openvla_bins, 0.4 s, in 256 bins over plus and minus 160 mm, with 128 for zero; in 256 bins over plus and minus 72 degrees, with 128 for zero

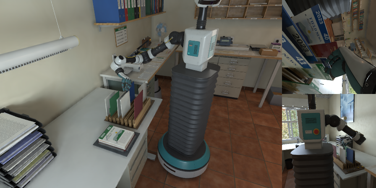R -125 -38 1267, -9 99 -7, 95 7 -31, 14, tips 15 32 124, 21 61 125, 3 62 125, -13 61 122, -28 63 109. Base. Camera 864, -4 -86 -51

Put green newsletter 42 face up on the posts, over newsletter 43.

123 138 136 128 128 128 38 128 128 128 128 128 128 128 128 128 128 128 128 128 128 128 128 128 128
